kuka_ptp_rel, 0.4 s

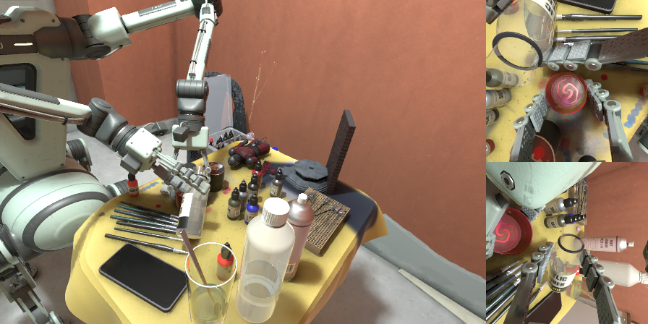R joints 104 7 -118 108 -154 59 -139, 594 157 96, 76 40 -51, 60 -14 79, 49. L joints -53 127 35 118 94 -35 11, 532 191 34, 29 -30 -91, -71 -71 0, 62. Torso joints 231. Camera 933 -146 461, -50 68 -53, 76 64 10

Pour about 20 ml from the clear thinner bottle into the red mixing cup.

R: PTP_REL {A1 -3.27, A2 5.46, A3 5.04, A4 -4.09, A5 1.68, A6 -10.48, A7 4.58}
R: GRIP(39.3)
L: GRIP(56.0)
